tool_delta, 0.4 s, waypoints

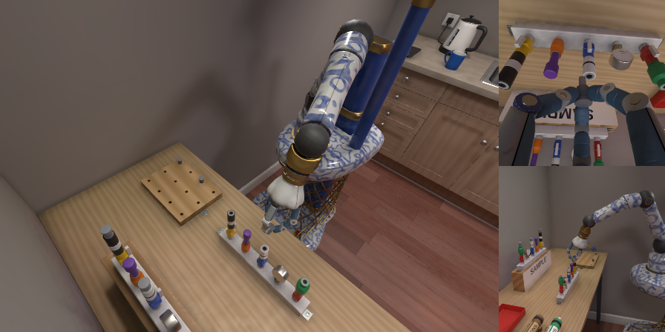R 96 587 366, -25 92 -29, 37 -18 -91, 13, tips 0 -12 145, 13 7 146, -13 8 146. Base. Camera 1587, 5 71 70, 100 -7 0

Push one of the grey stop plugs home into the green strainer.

R522597495499501497487t500514492i480490488m520489487 B500500500
